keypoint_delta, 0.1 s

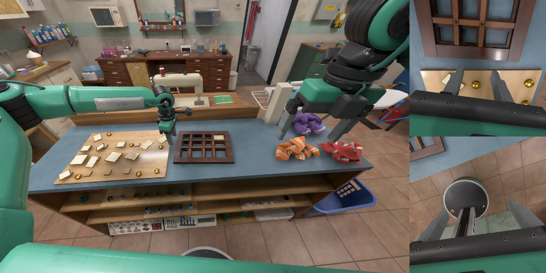R 239 216 232, 0 100 0, 100 0 -6, 110. L -153 452 464, 0 100 1, -11 1 -99, 49. Base. Camera 531, 0 69 72, 100 0 0

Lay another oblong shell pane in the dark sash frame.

R500500500 L445502483497499498501499498 B500500500
